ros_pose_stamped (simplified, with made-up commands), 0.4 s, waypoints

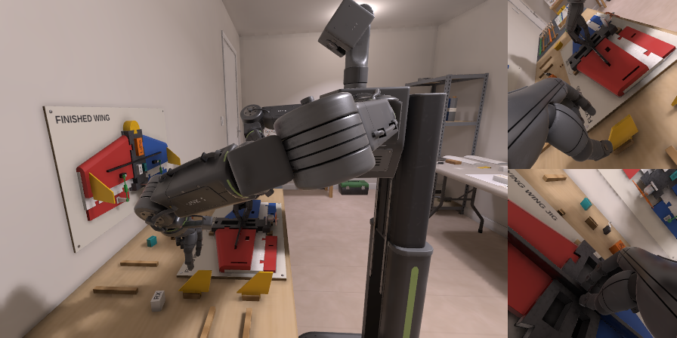R 402 -53 52, 7 -5 -100, 100 1 7, 2, tips 13 33 105, 20 47 105, 5 47 106, -9 35 47, -18 35 43. L 470 279 104, 0 0 -100, 0 100 0, 25, tips 13 -13 104, 13 -65 106, 5 -36 62, -9 -34 55, -18 -33 50. Base. Camera 286 770 426, 8 -97 -23, -100 -8 -3
right_pose: {position: {x: 0.4018, y: -0.0532, z: 0.0518}, orientation: {x: 0.705, y: 0.708, z: 0.008, w: 0.042}}
right_gripper: {position: 0.0018}
right_thumb: {thumb_x: 0.0128, thumb_y: 0.0330, thumb_z: 0.1049}
right_index: {index_x: 0.0201, index_y: 0.0474, index_z: 0.1054}
right_middle: {middle_x: 0.0048, middle_y: 0.0474, middle_z: 0.1055}
right_ring: {ring_x: -0.0088, ring_y: 0.0353, ring_z: 0.0471}
right_little: {little_x: -0.0183, little_y: 0.0347, little_z: 0.0429}
left_pose: {position: {x: 0.4702, y: 0.2792, z: 0.1041}, orientation: {x: 0.000, y: -1.000, z: 0.002, w: 0.002}}
left_gripper: {position: 0.0249}
left_thumb: {thumb_x: 0.0130, thumb_y: -0.0131, thumb_z: 0.1044}
left_index: {index_x: 0.0128, index_y: -0.0649, index_z: 0.1058}
left_middle: {middle_x: 0.0054, middle_y: -0.0363, middle_z: 0.0620}
left_ring: {ring_x: -0.0085, ring_y: -0.0338, ring_z: 0.0555}
left_little: {little_x: -0.0177, little_y: -0.0328, little_z: 0.0498}
base: {forward: 0.0000, left: 0.0000, turn_left: 0.000}

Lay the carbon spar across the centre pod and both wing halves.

right_pose: {position: {x: 0.4017, y: -0.0504, z: 0.0465}, orientation: {x: 0.705, y: 0.708, z: 0.007, w: 0.042}}
right_gripper: {position: 0.0000}
right_thumb: {thumb_x: 0.0137, thumb_y: 0.0445, thumb_z: 0.1008}
right_index: {index_x: 0.0190, index_y: 0.0423, index_z: 0.1036}
right_middle: {middle_x: 0.0046, middle_y: 0.0424, middle_z: 0.1034}
right_ring: {ring_x: -0.0090, ring_y: 0.0355, ring_z: 0.0468}
right_little: {little_x: -0.0179, little_y: 0.0343, little_z: 0.0429}
left_gripper: {position: 0.0251}
left_thumb: {thumb_x: 0.0131, thumb_y: -0.0128, thumb_z: 0.1045}
left_index: {index_x: 0.0128, index_y: -0.0650, index_z: 0.1058}
left_middle: {middle_x: 0.0054, middle_y: -0.0370, middle_z: 0.0619}
left_little: {little_x: -0.0182, little_y: -0.0328, little_z: 0.0499}
